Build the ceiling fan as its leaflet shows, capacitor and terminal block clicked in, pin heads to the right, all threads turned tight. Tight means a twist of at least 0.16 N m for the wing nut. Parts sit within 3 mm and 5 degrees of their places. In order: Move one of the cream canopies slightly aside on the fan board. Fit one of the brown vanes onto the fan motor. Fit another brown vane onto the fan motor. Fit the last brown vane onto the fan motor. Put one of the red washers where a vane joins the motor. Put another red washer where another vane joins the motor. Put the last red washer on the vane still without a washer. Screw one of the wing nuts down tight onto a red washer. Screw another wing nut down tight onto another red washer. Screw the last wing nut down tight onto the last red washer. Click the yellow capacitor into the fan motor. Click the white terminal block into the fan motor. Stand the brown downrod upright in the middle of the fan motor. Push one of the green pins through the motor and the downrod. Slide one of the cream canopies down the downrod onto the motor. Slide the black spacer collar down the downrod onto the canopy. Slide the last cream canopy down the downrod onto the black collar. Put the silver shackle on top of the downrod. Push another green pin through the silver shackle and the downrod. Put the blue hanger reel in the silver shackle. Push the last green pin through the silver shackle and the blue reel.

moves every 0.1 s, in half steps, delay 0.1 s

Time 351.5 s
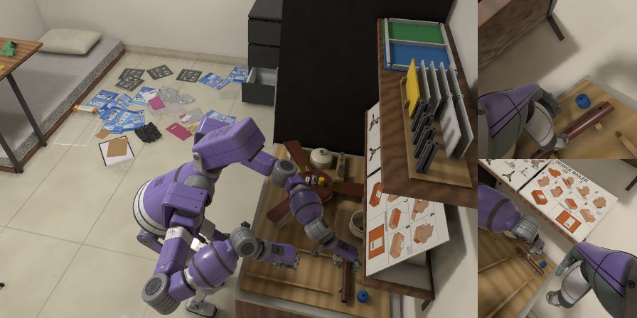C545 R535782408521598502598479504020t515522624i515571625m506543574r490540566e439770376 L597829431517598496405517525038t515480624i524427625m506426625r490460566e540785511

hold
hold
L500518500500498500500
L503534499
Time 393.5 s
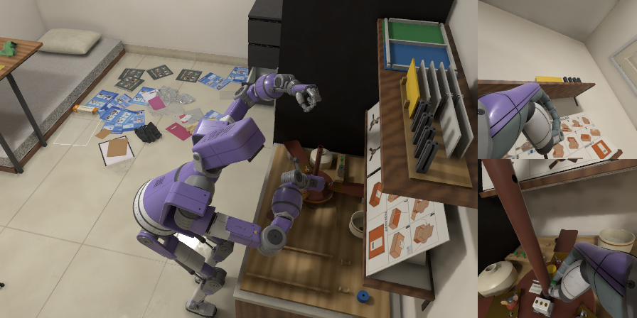C545 R580823536511575565597505478003t516533625i516557626m507544567r490542560e525797440 L564719532530542415460587529000t517461606i519449607m507456568r490459561e501769620

hold
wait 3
R501502503
hold
hold
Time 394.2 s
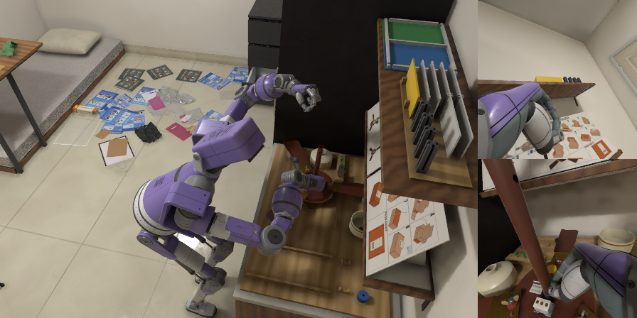C545 R580823536511575565597505478003t516533625i516557626m507544567r490542560e525797440 L564719532530542415460587529000t517461606i519449607m507456568r490459561e501769620

Rt501504499i500496499
Rt500501500i500499500
Rt500499500i500501500
Rt500498500i500501500
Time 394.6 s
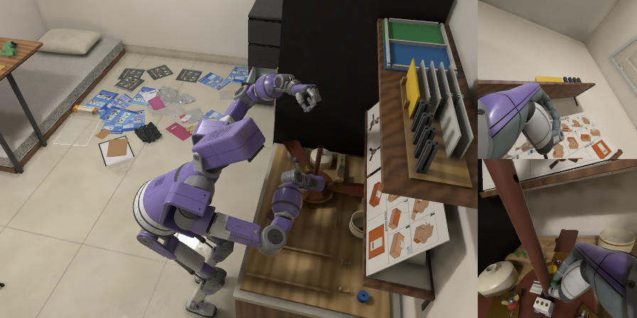C545 R580823536511575565597505478004t516532625i516558626m507544567r490542560e525797440 L564719532530542415460587529000t517461606i519449607m507456568r490459561e501769620

Rt500498500i500502500
R500500500t500498500i500503500
Rt500495500i499507500m500500501r500500501e503492499
Rt500497499i499506499m500499503r500499503
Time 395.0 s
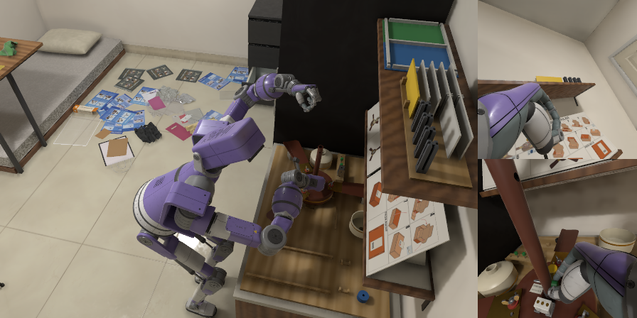C545 R580824536511575565597505478008t516530625i516560626m507544567r490542560e525797440 L564719532530542415460587529000t517461606i519449607m507456568r490459561e501769620

Rt499499499m500498504r500499504
Rm500499504r500499504
Rr500499503
Rm500500502
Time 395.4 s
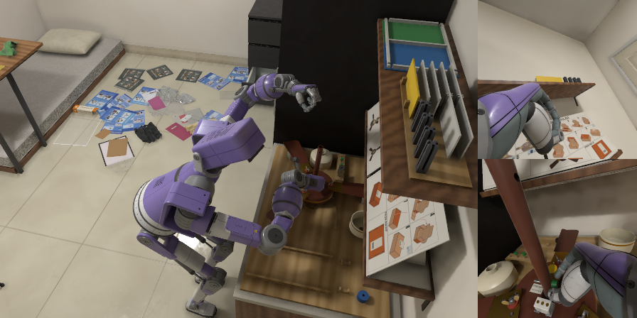C545 R580823536511575565597505478011t515528624i515565625m507543572r490541564e525796440 L564719532530542415460587529000t517461606i519449607m507456568r490459561e501769620

Rm500501502r500500501
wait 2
Lt500499501i500500502
Lt501507509i498489512m500500501
Lt500525518i495468519m499500502r500501501
Lt499543516i495453513m499501504r500501503
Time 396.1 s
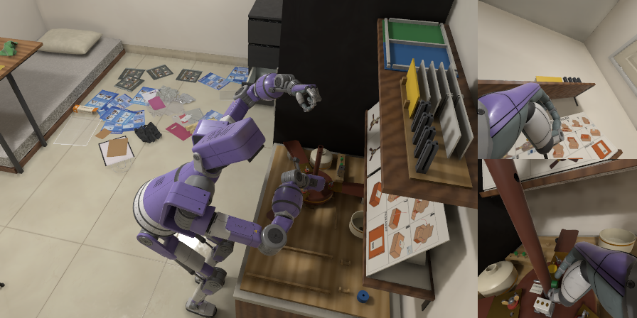C545 R580823536511575565597505478012t515528624i515566625m507544574r490540566e525796440 L564719532530542415460587529000t517462609i519446612m507456569r490459561e501769620

Lt497542508i498459503m500500505r500501505
Lt499527500i501478497m500500504
Lt499512498i502492498
Li501497499
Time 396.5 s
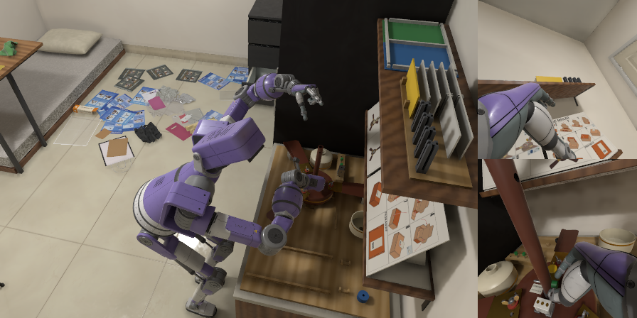C545 R580823536511575565597505478012t515528624i515566625m507544574r490540566e525796440 L564719532530542415460587529066t516508624i514397625m506456574r490460565e501769620

hold
R499490497 L502508505503494504500t499495501i499507501
R497472489 L507524517505484507500t499489501i499512501
R494458474499500497500i500499500 L511540526508474511500t500485501i500511500
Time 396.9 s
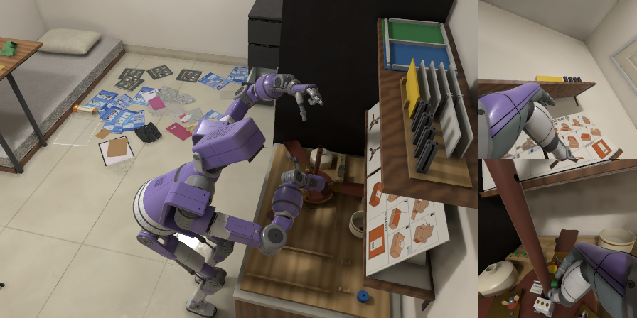C545 R580823536511575565597505478012t515528624i515566625m507544574r490540566e525796440 L564720532531543415459586529068t515511623i515398625m506456574r490460566e501769620

R486452454501496494500 L515550531510468515500t500487500i500506499
R483454439500494491500e486476433 L516552534509464516500t500488500i500507499
R483464436500492491500 L515550531509466516500t500487500i500512500
R481472439500492491500 L513546530508470515500t500494500i500511500
